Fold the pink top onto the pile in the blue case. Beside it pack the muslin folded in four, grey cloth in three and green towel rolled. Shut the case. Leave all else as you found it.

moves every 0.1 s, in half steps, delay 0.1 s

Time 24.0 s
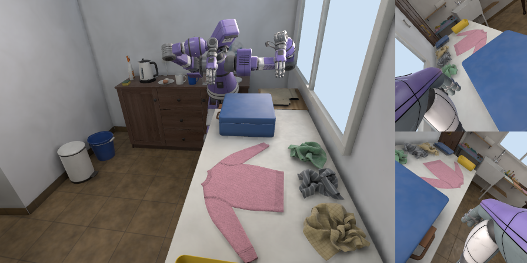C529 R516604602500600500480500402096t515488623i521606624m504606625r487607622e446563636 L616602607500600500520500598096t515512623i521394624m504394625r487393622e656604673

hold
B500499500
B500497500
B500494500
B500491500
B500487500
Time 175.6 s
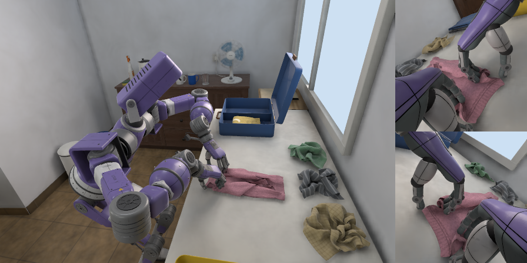C529 R501664430501599514594495533040t515519624i521574625m504574625r487575621e450608345 L507664452496599488428506569040t515481624i521425625m504426625r488425622e493615551

Lm500499501
Lr500499500
L498506499
Rm500501501
Rm499501501 Lm500499502
Rt500501500i500499500m499499501r500499500 Lt500499500i500501500m500500501r500501500
Rt500505500i500495500m500495500r500495500 L500506500t500495500i500505500m500504501r500505500
R502504501 L501506498m500505500
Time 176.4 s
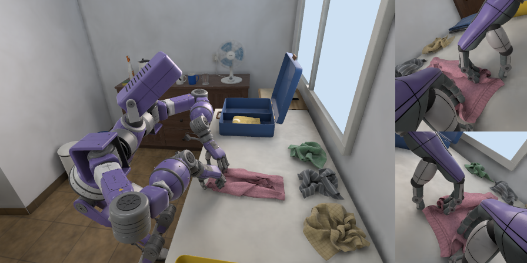C529 R501664430501599514594494533039t515520624i521574625m504573625r487574621e450608345 L507664452496599487428506569039t515480624i521426625m504426625r487426621e493615551

Rt500504500i500495500m500495500r500495500 L501506498t500496500i500505500r500505500
R502504501t500503500i500495500m500496500r500495500 Lt500497500i500505500m500504500r500505500
R502506501t500503500i500495500m500496500r500495500 L501508498t500497500i500505500m500504500r500505500
R503506503t500503500i500495500m500496501r500495500 Lt500497500i500505500m500504501r500505500
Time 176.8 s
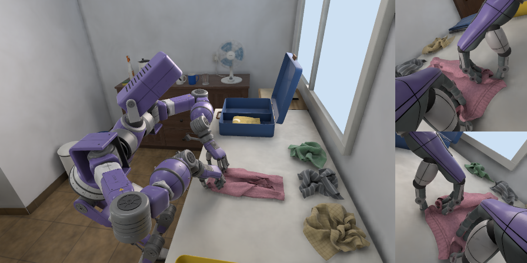C529 R502664430501599514594494533027t515525624i521567625m504568625r487567621e450608345 L507664452496599487428506569027t515475624i521433625m504432624r487432621e493615551

Rt500504500i500495500r500495500 Lt500496500i500505500m500503501r500505500
R502506501t500504500i500495500m500497501r500495500 L500506500t500496500i500505500m500503501r500505500
R502506501t500504500i500495500m500496501r500495500 L501508498t500496500i500505500m500503501r500505500
Rt500504500i500495500r500495500 L503508499t500496500i500505500m500503501r500505500
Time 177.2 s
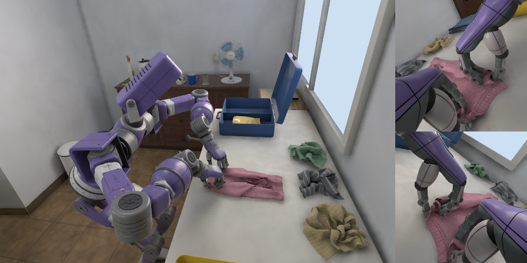C529 R502664430501599514594494533018t515529624i521561626m504563625r487561622e451608345 L507664451496599487428506569018t515471624i521439625m504436625r487438622e493615551

R502508501t500504500i500494500m500496501r500495500 Lt500496500i500505500m500503501r500505500
Rt500504500i500494500m500496501r500495500 L500508500t500496500i500506500m500503501r500505500
R502506501t500504500i500493499m500496500r500495500 L500508500t500496500i500506500m500504501r500505500
Rt500505500i500493499m500501500r500495500 L503508499t500495500i500507499m500504501r500505500
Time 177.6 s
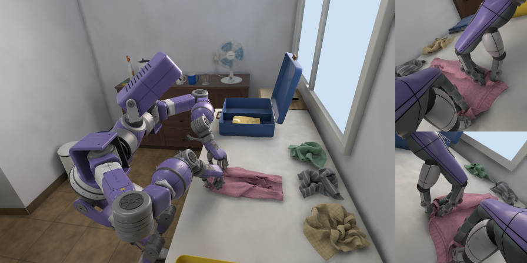C529 R503664431501599514594494533008t515533624i521555626m504558625r487555622e451608346 L508664451496599487428506569009t515467624i521445626m504440625r487444622e494615550

R500508500t500505500i500494499r500494500 Lt500495500i500508499m500504501r500506500
Rt500506500i500495499r500494500 Lt500494499i500507498m500504500r500506500
Rt500507499 Lt500493499m500504500r500505500
Rt500505499i500497499m500503501r501499500 Lt500492498i499505498m499500500
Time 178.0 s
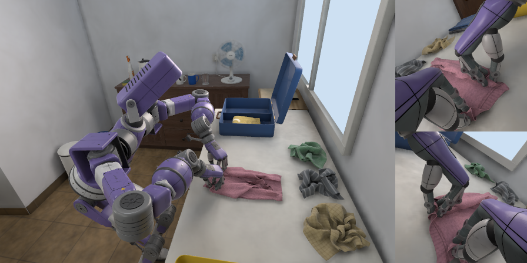C529 R503664431501599514594494533004t516536625i522551626m504557624r487549622e452608346 L508664451496599487428506569003t515466625i522449626m504445625r487451622e494615550

Rt501515495i499490496m500499500 Lt502477492i498513495m500504498
Rt502528488i498483493m500495499 Lt504464483i497520490m500508496
Rt504539479i496476488m500491497r500499500 Lt505460479i497524488m501509496
Lt505461480i497524488
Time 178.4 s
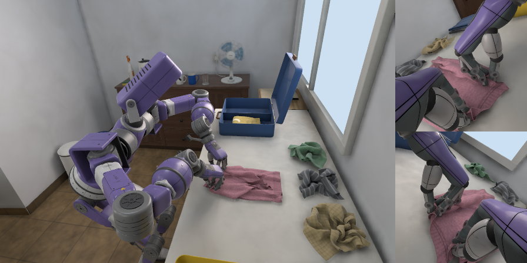C529 R503664431501599514594495533001t514537625i519551626m504555623r488548622e452608346 L508664451496599487428506569000t515464625i522449626m504448624r487453622e494615550

R501506498
hold
hold
Rt507535481
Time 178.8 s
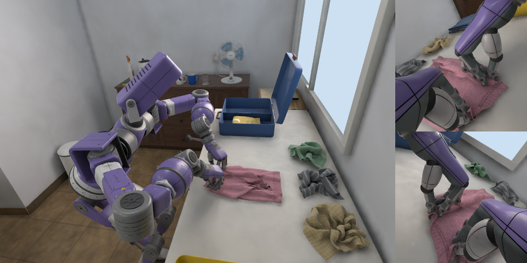C529 R503664431501599514594495533000t513541624i522550626m504554623r488547622e452608346 L508664451496599487428506569000t515463625i521448626m505448624r487453622e494615550

R503498499 L502500501
R512482495499500502500 L511484499501502503500
R523466495499498504500 L520468496503502503500
R530456492499498504500t507534482 L528458492503502503500
